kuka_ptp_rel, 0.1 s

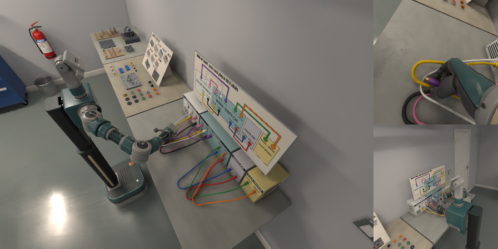R joints 77 61 -103 96 109 -54 -45, 446 -220 869, -27 -12 -96, 30 93 -20, 11, tips 15 29 124, 15 65 125, 6 44 74, -10 40 66, -21 39 59. Torso joints 751. Base. Camera 209 -992 1979, 32 57 -76, 88 -48 1

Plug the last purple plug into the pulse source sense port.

PTP_REL {A1 -0.03, A2 -0.06, A3 0.01, A4 -0.10, A5 0.04, A6 0.00, A7 -0.05}
GRIP(16.7)
SET_thumb({thumb_x -0.4, thumb_y -1.5, thumb_z 0.0})
SET_index({index_x -0.5, index_y -1.4, index_z -0.4})
